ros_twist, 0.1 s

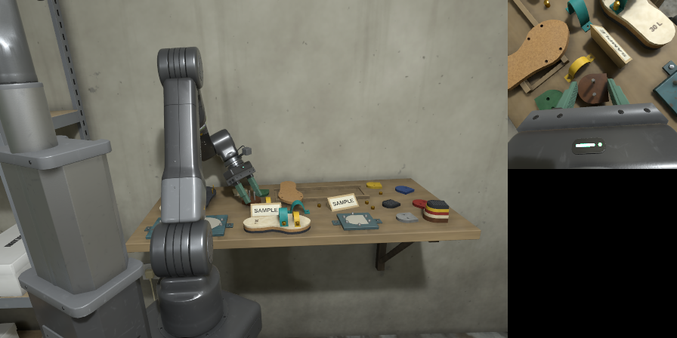R 490 75 29, -7 -55 -83, -99 12 1, 56. Base. Camera -356 -433 461, 82 48 -32, 49 -87 -6

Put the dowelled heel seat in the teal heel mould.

twist: {linear: {x: 0.007, y: -0.052, z: 0.108}, angular: {x: -0.01, y: 0.00, z: 0.61}}
gripper: {position: 0.047}
cmd_vel: {linear: {x: 0.000, y: 0.000}, angular: {z: 0.00}}
